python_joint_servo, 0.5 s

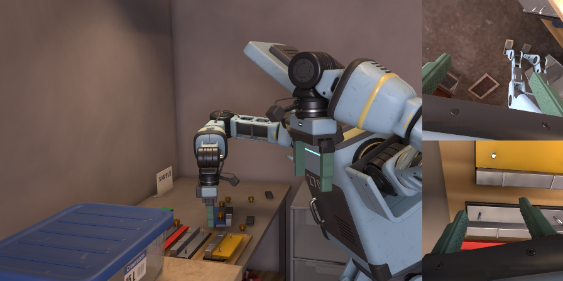R joints 120 46 -107 121 -90 78 -92, 408 -191 89, 0 1 -100, 25 97 1, 72. L joints 169 73 -108 119 -56 115 -129, 311 368 365, 0 1 -100, 0 -100 -1, 110. Torso joints 454. Base. Camera 661 1129 589, -19 -97 -17, -98 20 -3
right.servo_j([2.087, 0.809, -1.864, 2.114, -1.568, 1.353, -1.604])
right.gripper.move(0.072)
left.servo_j([2.949, 1.279, -1.885, 2.082, -0.975, 2.005, -2.253])
left.gripper.move(0.110)
torso.move(0.454)
base.move(0.000, 0.000, 0.000)

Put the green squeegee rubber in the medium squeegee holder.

right.servo_j([2.102, 0.948, -1.889, 2.028, -1.561, 1.361, -0.833])
left.servo_j([2.952, 1.278, -1.883, 2.080, -0.973, 2.007, -2.252])
torso.move(0.453)
